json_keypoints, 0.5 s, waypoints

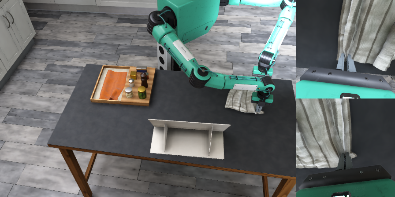R 657 49 13, 1 0 -100, 77 64 0, 2. L 509 223 13, 0 1 -100, -76 -65 0, 9. Base. Camera 1254 -1045 1363, -58 34 -74, 56 82 -6
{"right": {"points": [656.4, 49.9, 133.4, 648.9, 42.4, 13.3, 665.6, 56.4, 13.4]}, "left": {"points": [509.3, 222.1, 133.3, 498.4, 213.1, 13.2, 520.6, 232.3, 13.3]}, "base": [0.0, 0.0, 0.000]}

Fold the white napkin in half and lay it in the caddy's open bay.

{"right": {"points": [653.3, 47.2, 131.2, 646.2, 39.8, 11.2, 661.9, 53.0, 11.2]}, "left": {"points": [505.8, 219.8, 130.2, 496.4, 212.2, 10.2, 515.2, 228.4, 10.2]}, "base": [0.1, 0.1, 0.000]}
